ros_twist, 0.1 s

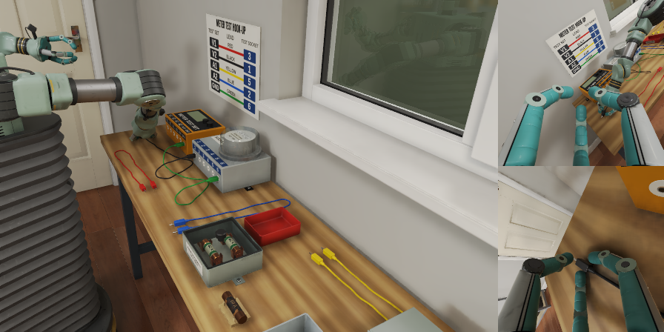R 600 93 780, 33 74 -59, -24 -54 -81, 28, tips 0 -22 147, 20 10 146, -19 10 146. L 441 234 1107, 67 -73 -14, -74 -67 0, 28, tips 0 22 147, 19 -11 146, -19 -11 146. Base. Camera -245 -1243 1397, 67 59 -45, 66 -75 0

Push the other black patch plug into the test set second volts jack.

right_twist: {linear: {x: 0.000, y: 0.000, z: 0.000}, angular: {x: 0.00, y: 0.00, z: 0.00}}
right_gripper: {position: 0.027}
right_thumb: {thumb_x: 0.000, thumb_y: 0.019, thumb_z: 0.002}
right_index: {index_x: -0.018, index_y: -0.005, index_z: 0.002}
right_middle: {middle_x: 0.020, middle_y: -0.012, middle_z: 0.003}
left_twist: {linear: {x: 0.000, y: 0.000, z: 0.000}, angular: {x: 0.00, y: 0.00, z: 0.00}}
left_gripper: {position: 0.028}
left_thumb: {thumb_x: 0.000, thumb_y: 0.000, thumb_z: 0.000}
left_index: {index_x: 0.000, index_y: 0.000, index_z: 0.000}
left_middle: {middle_x: 0.000, middle_y: 0.000, middle_z: 0.000}
cmd_vel: {linear: {x: 0.000, y: 0.000}, angular: {z: 0.00}}
